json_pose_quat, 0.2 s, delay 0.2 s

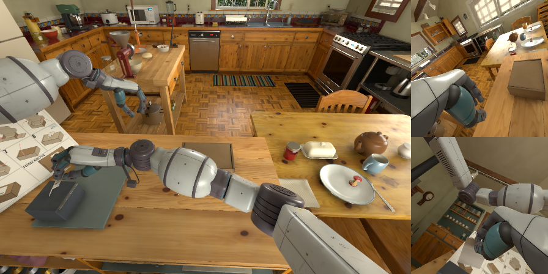R 426 510 198, -30 81 -51, -17 48 86, 0, tips 22 49 152, 29 64 154, 6 67 154. L 732 395 249, 2 -9 -100, -78 62 -7, 19, tips 22 -38 153, 30 -78 155, 6 -78 155. Base. Head 9 41. Camera 165 13 647, 74 11 -66, 15 -99 0
{"right": {"position": [0.426, 0.510, 0.198], "rotation": [0.092, 0.150, -0.855, -0.488], "gripper": 0.000, "thumb": [0.022, 0.049, 0.152], "index": [0.029, 0.064, 0.154], "middle": [0.006, 0.067, 0.154]}, "left": {"position": [0.732, 0.395, 0.249], "rotation": [0.012, 0.433, -0.900, 0.046], "gripper": 0.019, "thumb": [0.022, -0.038, 0.153], "index": [0.030, -0.078, 0.155], "middle": [0.006, -0.078, 0.155]}, "base": [0.000, 0.000, 0.000], "head": [0.151, 0.720]}

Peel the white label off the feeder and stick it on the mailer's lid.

{"right": {"position": [0.464, 0.433, 0.217], "rotation": [0.035, 0.039, -0.871, -0.489], "thumb": [0.023, 0.057, 0.149], "index": [0.029, 0.057, 0.151], "middle": [0.006, 0.065, 0.152]}, "left": {"position": [0.732, 0.394, 0.250]}}
